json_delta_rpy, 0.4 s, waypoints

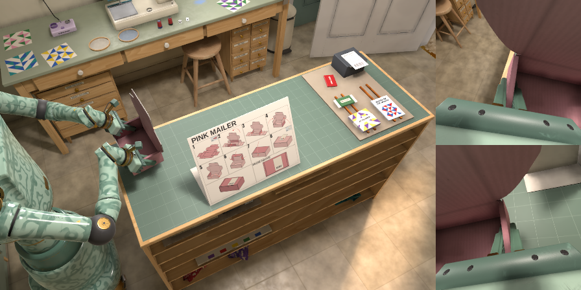R 541 -53 71, 66 6 -75, 9 -100 0, 9. L 523 157 71, 66 5 -75, 8 -100 0, 9. Base. Camera 492 -873 1220, 23 54 -81, 90 -44 -4

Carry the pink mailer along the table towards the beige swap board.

{"right": {"position": {"x": -0.4, "y": 1.5, "z": 0.6}, "rotation": {"roll": -0.3, "pitch": -0.3, "yaw": 0.1}, "grip": 0.00}, "left": {"position": {"x": -0.1, "y": 1.4, "z": 0.1}, "rotation": {"roll": 0.0, "pitch": -0.2, "yaw": -0.5}, "grip": 0.00}, "base": {"forward": -26.5, "left": 70.3, "turn_left": -2.4}}
